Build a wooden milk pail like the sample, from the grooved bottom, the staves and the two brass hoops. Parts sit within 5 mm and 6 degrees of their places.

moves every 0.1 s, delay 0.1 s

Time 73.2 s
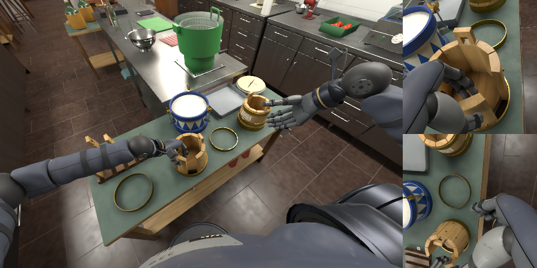C553 R555588338413545519548583527096t515488623i521606624m504606625r487607622l472604602e631573262 L478646324525595482457494410027t515475624i524433625m506432626r490459559l478460554e387585270 E486553

Ll500500502
Lr500499503l500500502
Lr500500502
L500496500r500500502
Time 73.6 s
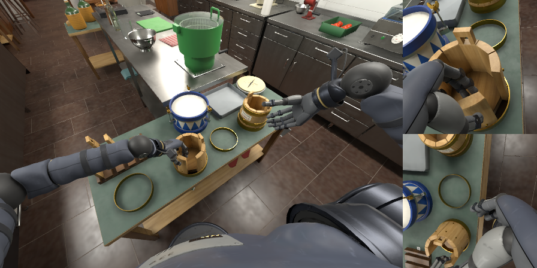C553 R555588338413545519548583527096t515488623i521606624m504606625r487607622l472604602e631573262 L478646324525595482457494410028t515474624i524432625m506432626r490459564l478460557e387585270 E486553

L500489500l500500501
L498483500r500501501l500500501
L495480499501500500500r500501501
L486482499502502501500
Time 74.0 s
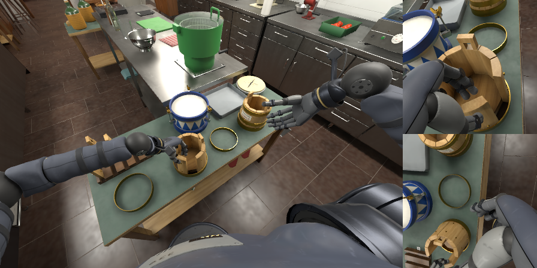C553 R555588338413545519548583527096t515488623i521606624m504606625r487607622l472604602e631573262 L477640324525595483457495410028t515474624i524432625m506432626r490460566l478460558e385582270 E486553

L470490498502505502500l501500501
L454497497503507502500
L443500495505508502500l501501501
L437500495505509502500e472477464
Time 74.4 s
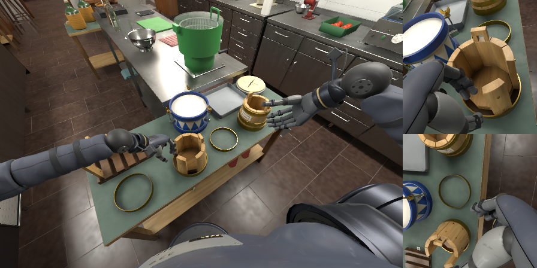C553 R555588338413544519548583527096t515488623i521606624m504606625r487607622l472604602e631573262 L460637323521597486449498414028t515474624i524432625m506432626r490460566l479460559e375575260 E486553

L436499495505509503500e476477464
L436499496505509503500
L436500496505510503500
L436500496505510503500
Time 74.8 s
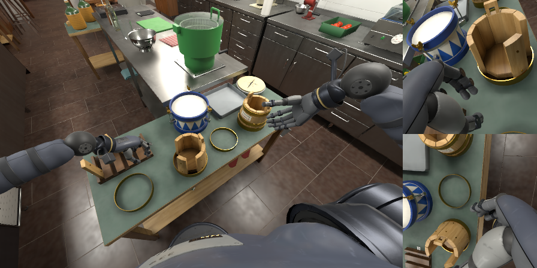C553 R555588338413544519548583527096t515488623i521606624m504606625r487607622l472604602e631573262 L432637322515598491438502421028t515474624i524432625m506432626r490460566l479461560e366567245 E486553

L436500495505510503500
L435500495505510503500
L436500495506510503500
L437500495506509503500
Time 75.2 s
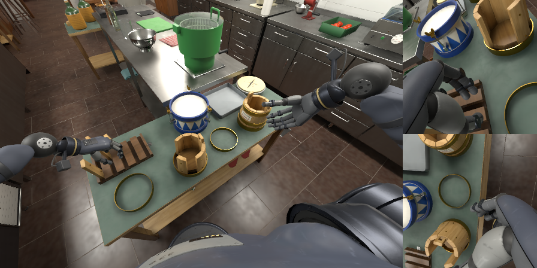C553 R555588338413545519548583527096t515488623i521606624m504606625r487607622l472604602e632573262 L404637320510599497428506431028t515474624i524432625m506432626r490460566l479461560e364566234 E486553

L437500496505509504500e498496493
L441500496505509503500
L452501497504508503500
L467508497503505502500
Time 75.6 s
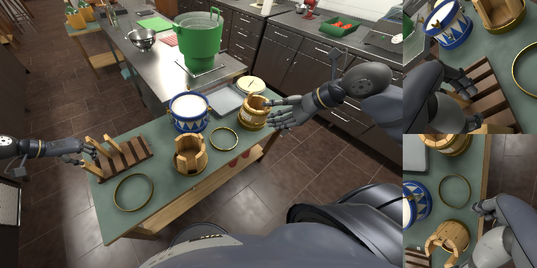C553 R555588338413545519548583527096t515488623i521606624m504606625r487607622l472604602e632573262 L379637318506600503420507441028t515474624i524432625m506432626r490460566l479461560e363565231 E486553

L484517499501503501500
L494522500
L499521501
L500515500
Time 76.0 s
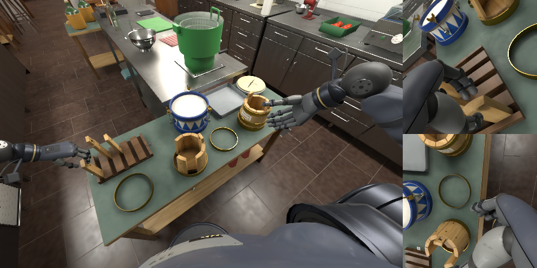C553 R555588338413545519548583527096t515488623i521606624m504606625r487607622l472604602e631573262 L374645318506600504418507443028t515474624i524432625m506432626r490460566l479461560e365569234 E486553

L501507500
hold
hold
Lt500497500i500502500m500504499
Lt500495500i500504500m500506499
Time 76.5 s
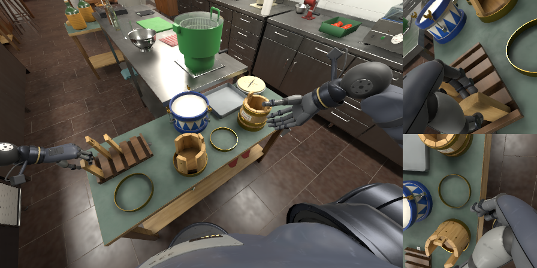C553 R555588338413545519548583527096t515488623i521606624m504606625r487607622l472604602e631573262 L374647318506600504418507443028t515474624i524432625m506432626r490460566l479461560e365570235 E486553

Lm500505500
Lt500496500i500504500m500504500
Lt500496500i500504500m500504500
Li500504500m500505500
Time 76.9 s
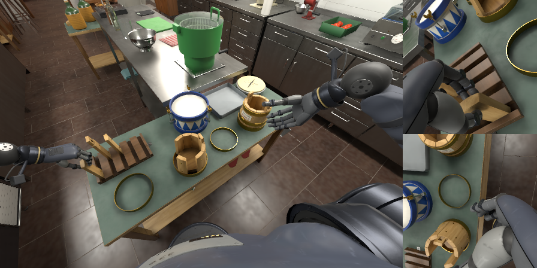C553 R555588338413545519548583527096t515488623i521606624m504606625r487607622l472604602e631573262 L374647318506600504418507443017t515469624i524437625m506438625r490460566l479461560e365570235 E486553

Lt500501500i500504500m499500500
Li500505500m500499500
Lt500495499i500501500m500503499
Lt501485496i499504498m500507497r500499498l500500498
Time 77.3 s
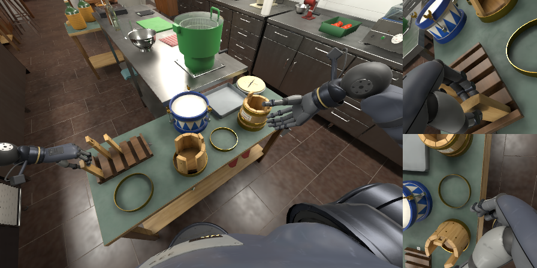C553 R555588338413545519548583527096t515488623i521606624m504606625r487607622l472604602e631573262 L374647318506600504418507443016t515471625i524441626m506438626r490460566l479461560e365570235 E486553

Lt502477493i498507497m499511496r500500497
Lt503476491i498510496m499511495l501500497
Lm499512495r500500497
L500494500t502478492i498511496r500500497l501499497
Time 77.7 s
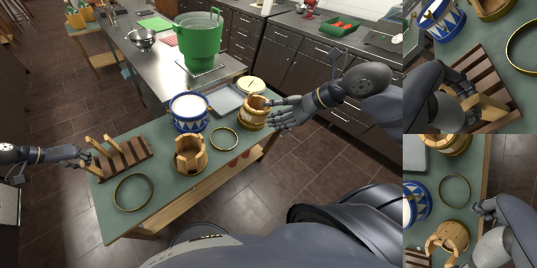C553 R555588338413545519548583527096t515488623i521606624m504606625r487607622l472604602e631573262 L374647318506600504418507443012t515467624i523440625m506440625r490460563l479461557e365570235 E486553

L500486500r500500497
L503475500500497500500r500500497l500500498
L508469501500494500500i499511496r500500497l500500498
L520475504500485501500
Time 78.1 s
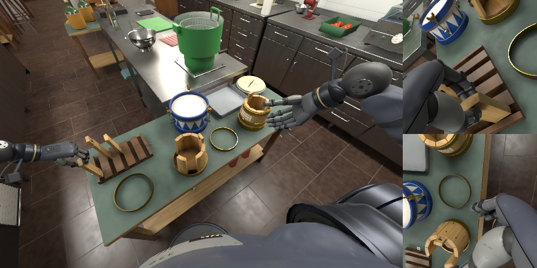C553 R555588338413545519548583527096t515488623i521606624m504606625r487607622l472604602e632573262 L375640318506600504420507441012t515467624i523440625m505440625r490460560l479460554e364566231 E486553

L532487507500476501500e496485484
L535495508501475500500r500499498l500499498e497487489
L530498507501478499500
L526499506500480499500
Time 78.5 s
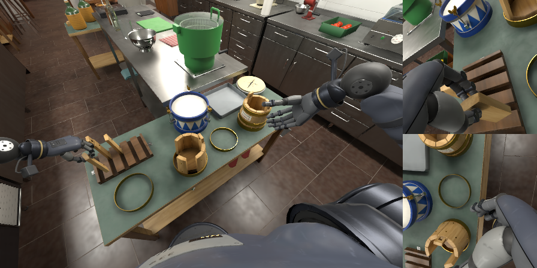C553 R555588338413545519548583527096t515488623i521606624m504606625r487607622l472604602e631573262 L387634321503600506442506419012t515467624i524440625m505440625r491460558l479460552e362561226 E486553

L525499506500481499500r499499499l500499499
L526500506500481499500
L527500505500481499500
L527499506500481500500t501478492r500498499
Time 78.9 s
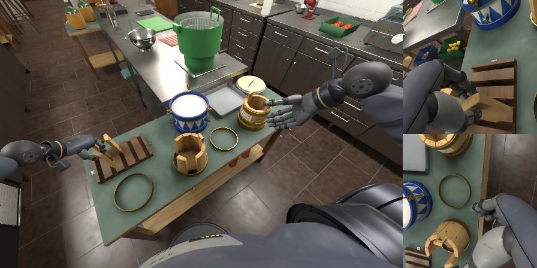C553 R555587338413545519548583527096t515488623i521606624m504606625r487607622l472604602e632573262 L399634324502600506467507406012t515467624i524440625m505440625r490459556l478458551e362561228 E486553

L526499507500480500500
L531500508501476500500
L539500510501470500500
L545499512501465500500
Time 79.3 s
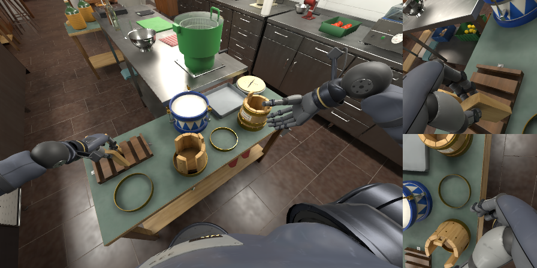C553 R555587338413545519548583527096t515488623i521606624m504606625r487607622l472604602e632573262 L412634326500600507498507400012t515467624i524440625m505440625r490457556l478458551e365569238 E486553

L550498514500462500500
L553499514500460500500
L553500513500460501500
L550499512500462501500
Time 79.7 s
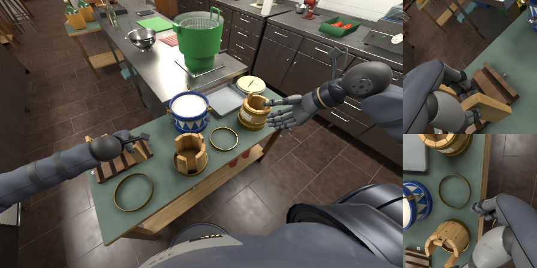C553 R555587338413545519549583527096t515488623i521606624m504606625r487607622l472604602e632573262 L433634332497600507552508415012t515467624i524440625m505440625r490457556l478458551e383586265 E486553

L545499510500467501500
L542500509499471500500e555497548
L542501508499470499500e551457558
L543499511500467500500e558441558
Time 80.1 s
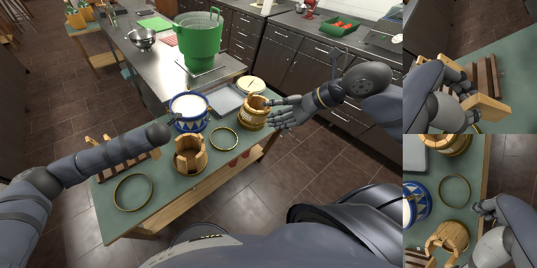C553 R555587338413545519548583527096t515488623i521606624m504606625r487607622l472604602e631573262 L452634336494600504586507449012t515467624i524440625m505440625r490457556l478458551e408584288 E486553

L538501511500469501500e559459540
L531506508500476500500e549483521
L518511504500485500500e531495509
L506514501e515500503
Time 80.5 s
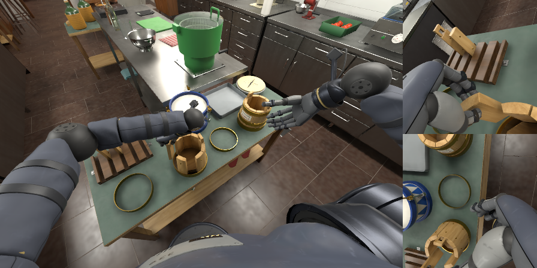C553 R555588338413544519548583527096t515488623i521606624m504606625r487607622l472604602e631573262 L467636340492600502599508486012t515467624i524440625m505440625r490457556l478458551e428573299 E486553

L499511499500499499500
L499505499500500499500
L500501500
hold
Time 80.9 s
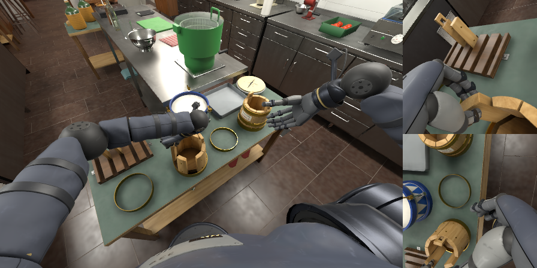C553 R555588338413545519548583527096t515488623i521606624m504606625r487607622l472604602e632573262 L468640340492600501599508490012t515467624i524440625m505440625r490457556l478458551e430574299 E486553

hold
L500500501499501499500
L500501504499502498500
L500501505498503497500
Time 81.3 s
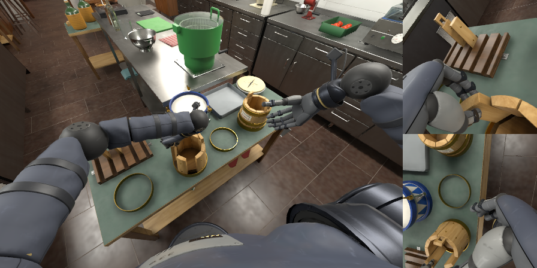C553 R555588338413545519548583527096t515488623i521606624m504606625r487607622l472604602e631573262 L468640341493600501599507488012t515467624i524440625m505440625r490457556l478458551e430574299 E486553

L501502504
L501504501
L501505500
L500505500
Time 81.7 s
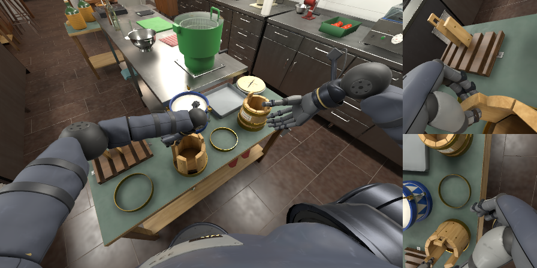C553 R555588338413545519548583527096t515488623i521606624m504606625r487607622l472604602e631573262 L468642342495600499599505486012t515467624i524440625m505440625r490457556l478458551e430575299 E486553

L500505500
L500506499500501501500
L501506499
L501506500500500501500
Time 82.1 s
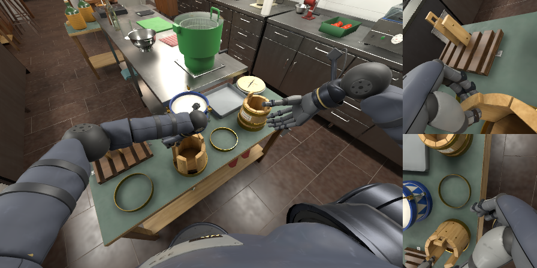C553 R555588338413545519548583527096t515488623i521606624m504606625r487607622l472604602e631573262 L469644342494600499599505485012t515467624i524440625m505440625r490457556l478458551e431576299 E486553

L500506500
L500505499
L500504500
L500500500
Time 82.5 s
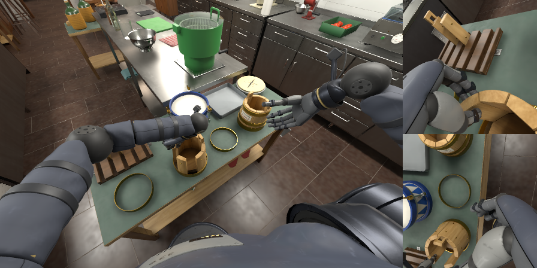C553 R555588338413545519548583527096t515488623i521606624m504606625r487607622l472604602e631573262 L469646342494600499599506486012t515467624i524440625m505440625r490457556l478458551e432577298 E486553

hold
hold
hold
hold
